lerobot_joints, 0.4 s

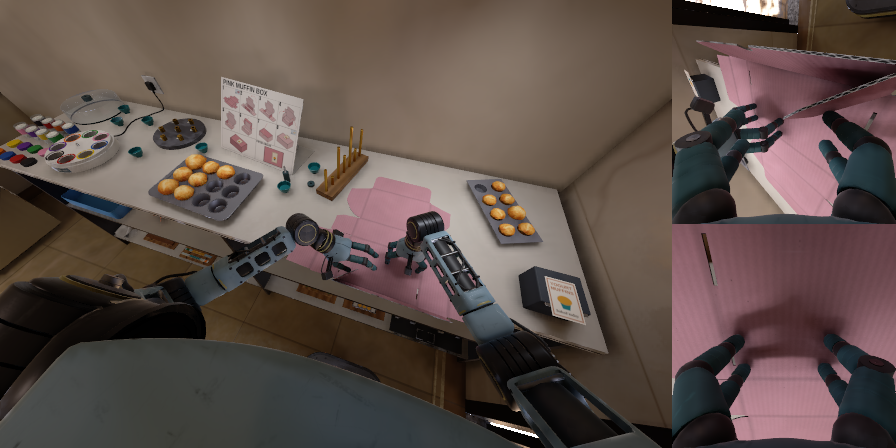R joints 30 7 -41 70 22 -87 -54, 497 -89 17, 6 0 -100, 2 100 0, 82, tips 18 -49 131, 19 49 131, -19 47 131, -19 -47 132. L joints 8 31 -34 105 61 -60 -58, 415 44 84, 16 -68 -72, 1 73 -68, 80, tips 18 48 131, 19 -48 131, -19 -48 131, -19 49 131. Torso joints 883. Base. Head 18 55. Camera 120 23 692, 55 18 -82, 31 -95 0
{"right_j1.pos": 29.9, "right_j2.pos": 7.1, "right_j3.pos": -40.8, "right_j4.pos": 70.1, "right_j5.pos": 21.8, "right_j6.pos": -86.7, "right_j7.pos": -54.5, "right_grip.pos": 73, "right_thumb_x.pos": 18.4, "right_thumb_y.pos": -48.8, "right_thumb_z.pos": 130.8, "right_index_x.pos": 18.6, "right_index_y.pos": 49.4, "right_index_z.pos": 130.8, "right_middle_x.pos": -18.6, "right_middle_y.pos": 47.2, "right_middle_z.pos": 131.5, "right_ring_x.pos": -18.6, "right_ring_y.pos": -47.2, "right_ring_z.pos": 131.5, "left_j1.pos": 7.6, "left_j2.pos": 30.8, "left_j3.pos": -33.9, "left_j4.pos": 104.7, "left_j5.pos": 60.7, "left_j6.pos": -60.2, "left_j7.pos": -58.4, "left_grip.pos": 72, "left_thumb_x.pos": 18.5, "left_thumb_y.pos": 47.9, "left_thumb_z.pos": 131.0, "left_index_x.pos": 18.6, "left_index_y.pos": -48.3, "left_index_z.pos": 131.3, "left_middle_x.pos": -18.6, "left_middle_y.pos": -48.5, "left_middle_z.pos": 131.5, "left_ring_x.pos": -18.6, "left_ring_y.pos": 48.8, "left_ring_z.pos": 131.3, "t1.pos": 882.8, "forward.pos": 0.0, "left.pos": 0.0, "turn_left.pos": 0.0, "pan.pos": 18.0, "tilt.pos": 55.0}

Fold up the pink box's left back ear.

{"right_j1.pos": 29.5, "right_j2.pos": 7.1, "right_j3.pos": -41.0, "right_j4.pos": 69.6, "right_j5.pos": 21.5, "right_j6.pos": -85.8, "right_j7.pos": -54.4, "right_grip.pos": 71, "right_thumb_x.pos": 18.5, "right_thumb_y.pos": -47.9, "right_thumb_z.pos": 131.2, "right_index_x.pos": 18.6, "right_index_y.pos": 47.7, "right_index_z.pos": 131.5, "right_middle_x.pos": -18.6, "right_middle_y.pos": 47.0, "right_middle_z.pos": 131.4, "right_ring_x.pos": -18.6, "right_ring_y.pos": -47.0, "right_ring_z.pos": 131.4, "left_j1.pos": 10.2, "left_j2.pos": 35.5, "left_j3.pos": -27.6, "left_j4.pos": 98.8, "left_j5.pos": 70.4, "left_j6.pos": -64.4, "left_j7.pos": -67.6, "left_grip.pos": 49, "left_thumb_x.pos": 18.5, "left_thumb_y.pos": 33.8, "left_thumb_z.pos": 131.2, "left_index_x.pos": 18.6, "left_index_y.pos": -35.6, "left_index_z.pos": 131.4, "left_middle_x.pos": -18.6, "left_middle_y.pos": -37.5, "left_middle_z.pos": 131.5, "left_ring_x.pos": -18.6, "left_ring_y.pos": 35.9, "left_ring_z.pos": 131.4, "t1.pos": 882.8, "forward.pos": 0.0, "left.pos": -0.2, "turn_left.pos": 0.0, "pan.pos": 18.1, "tilt.pos": 55.0}
